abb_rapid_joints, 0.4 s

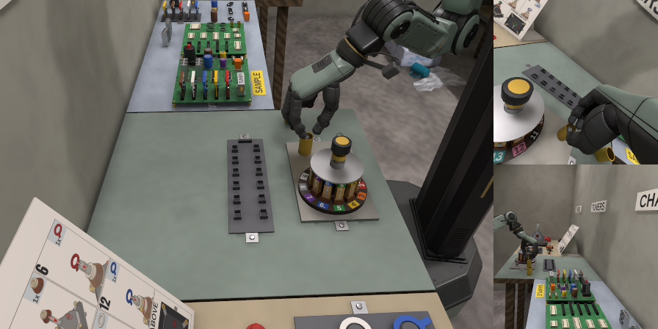R joints -49 -7 122 -22 -86 34, 400 276 77, -2 0 -100, 98 18 -2, 13, tips 20 39 148, 31 72 150, 8 72 149, -14 48 80. Torso joints 670. Camera 454 967 572, 9 -74 -66, -99 -12 1
MoveAbsJ [-48.9,-6.9,122.4,-21.6,-86.2,34.4], vmax, fine, tool0;
g_MoveTo 13.2;
Set_thumb [19.8,39.3,148.1];
Set_index [30.8,71.5,149.8];
Set_middle [8.4,71.6,149.5];
Set_ring [-13.5,48.3,79.8];
Set_torso [669.9];

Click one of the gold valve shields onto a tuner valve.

g_MoveTo 0.0;
Set_thumb [21.4,55.4,143.7];
Set_index [29.3,63.4,147.1];
Set_middle [7.8,63.5,146.7];
Set_ring [-13.3,49.4,75.2];
